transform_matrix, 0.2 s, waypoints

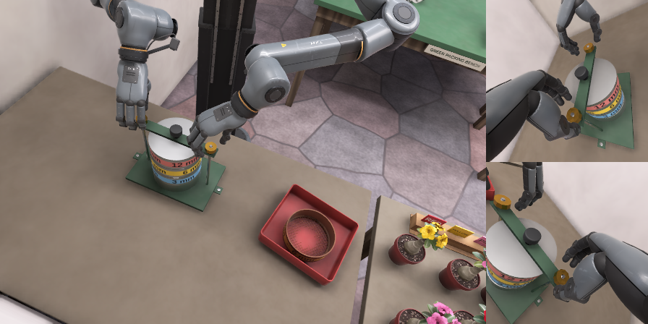R 447 -220 1012, -1 -1 -100, 100 -5 -1, 47, tips 17 15 124, 26 78 125, 6 78 124, -15 78 121. L 519 -42 1017, 0 -1 -100, -28 96 -1, 46, tips 17 -16 124, 26 -78 125, 6 -78 125, -15 -78 121. Base. Camera 1005 -62 1639, -56 13 -82, 2 99 14
right matrix: 0.051 0.999 -0.008 0.447 0.999 -0.051 -0.012 -0.220 -0.013 -0.007 -1.000 1.012; gripper: 0.047; thumb: 0.017 0.015 0.124; index: 0.026 0.078 0.125; middle: 0.006 0.078 0.124; ring: -0.015 0.078 0.121
left matrix: -0.960 -0.280 -0.003 0.519 -0.280 0.960 -0.008 -0.042 0.005 -0.007 -1.000 1.017; gripper: 0.046; thumb: 0.017 -0.016 0.124; index: 0.026 -0.078 0.125; middle: 0.006 -0.078 0.125; ring: -0.015 -0.078 0.121
base: 0.000 0.000 0.000

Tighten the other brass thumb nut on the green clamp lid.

right matrix: -0.368 0.930 -0.002 0.448 0.930 0.368 -0.014 -0.220 -0.013 -0.007 -1.000 1.013; gripper: 0.046; ring: -0.016 0.078 0.121
